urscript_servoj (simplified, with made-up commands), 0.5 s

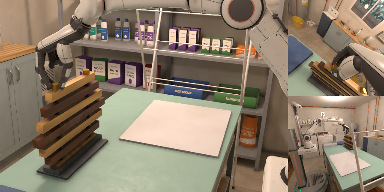R joints 1 36 61 -8 55 -24, 842 30 312, 0 2 -100, 99 11 0, 15, tips 21 48 176, 33 84 178, 9 86 177, -14 58 85, -30 58 76. Torso joints 575. Base. Camera 220 930 664, 32 -88 -34, -94 -35 2
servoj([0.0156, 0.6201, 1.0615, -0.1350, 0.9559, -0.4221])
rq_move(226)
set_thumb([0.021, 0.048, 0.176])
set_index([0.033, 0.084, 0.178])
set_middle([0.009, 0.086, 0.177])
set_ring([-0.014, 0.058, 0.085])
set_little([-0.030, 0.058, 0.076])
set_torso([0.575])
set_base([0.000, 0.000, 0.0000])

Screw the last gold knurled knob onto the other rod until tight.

servoj([-0.1172, 0.6501, 1.0117, -0.7604, 1.1469, 0.4880])
rq_move(254)
set_thumb([0.022, 0.056, 0.174])
set_index([0.032, 0.079, 0.177])
set_middle([0.009, 0.082, 0.177])
set_ring([-0.015, 0.059, 0.080])
set_little([-0.030, 0.060, 0.072])
set_base([0.000, 0.000, 0.0001])
